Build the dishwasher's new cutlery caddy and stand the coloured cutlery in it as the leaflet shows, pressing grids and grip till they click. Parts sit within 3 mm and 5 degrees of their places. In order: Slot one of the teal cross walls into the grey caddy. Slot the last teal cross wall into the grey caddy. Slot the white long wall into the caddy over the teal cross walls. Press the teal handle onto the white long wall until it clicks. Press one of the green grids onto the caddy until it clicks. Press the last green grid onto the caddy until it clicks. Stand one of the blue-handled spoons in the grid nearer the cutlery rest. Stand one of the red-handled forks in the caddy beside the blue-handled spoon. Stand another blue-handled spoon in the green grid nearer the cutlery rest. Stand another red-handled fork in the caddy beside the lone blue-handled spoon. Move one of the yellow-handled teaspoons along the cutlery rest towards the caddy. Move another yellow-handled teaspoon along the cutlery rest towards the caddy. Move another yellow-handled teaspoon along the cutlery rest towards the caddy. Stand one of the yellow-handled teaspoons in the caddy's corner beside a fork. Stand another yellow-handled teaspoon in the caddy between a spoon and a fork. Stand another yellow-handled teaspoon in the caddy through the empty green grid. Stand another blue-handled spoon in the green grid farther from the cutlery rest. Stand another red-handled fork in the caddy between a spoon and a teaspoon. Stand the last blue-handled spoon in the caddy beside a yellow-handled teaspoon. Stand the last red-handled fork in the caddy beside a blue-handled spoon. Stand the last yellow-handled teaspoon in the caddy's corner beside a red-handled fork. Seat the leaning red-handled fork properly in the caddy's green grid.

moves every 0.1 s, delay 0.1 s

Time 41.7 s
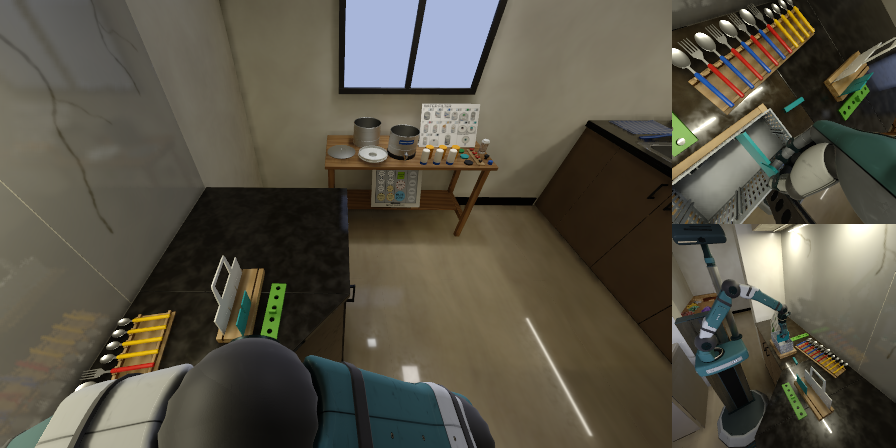C543 R414659243516579441499560580004t516536625i524555625m506555625e485553257

R500507494m500497499
R500511498
R500516501
R500519501
R500522501
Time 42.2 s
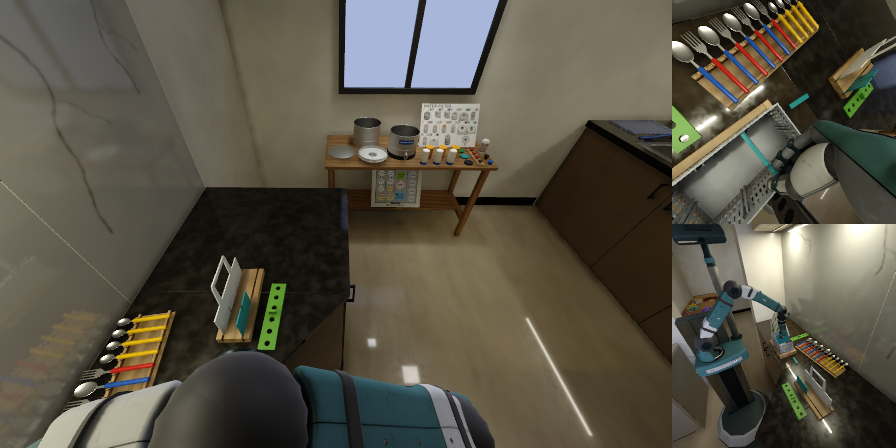C544 R414665241517579441500560580007t515534625i524556626m506556625e482556256

R500524501
R500524500
R500523500
R500520499
R500517499
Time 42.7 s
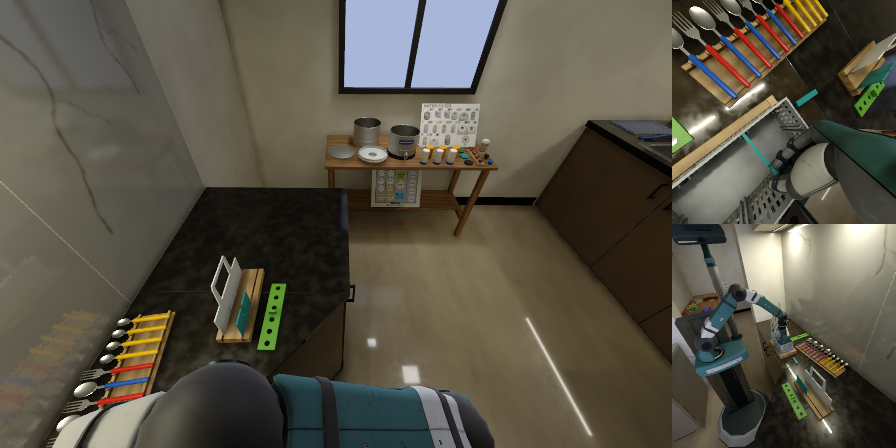C544 R414677241517579441500560580006t515535625i524557626m506556625e477561255

R500510499
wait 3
R500503499
hold
hold
R500500499
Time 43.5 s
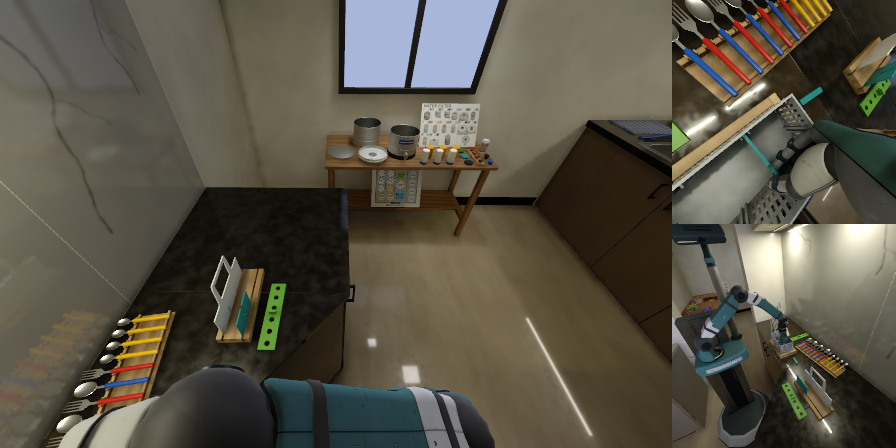C544 R414679241516579441500560580006t515535625i524556626m506556625e476562255

hold
hold
hold
R500500499
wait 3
R500501500500500500500t499506498i500497499m500497499
R500503500t500502500i500499500m500499500
R500504500t500499500i500501500m500501500
R500504500t500497500i500504500m500504500
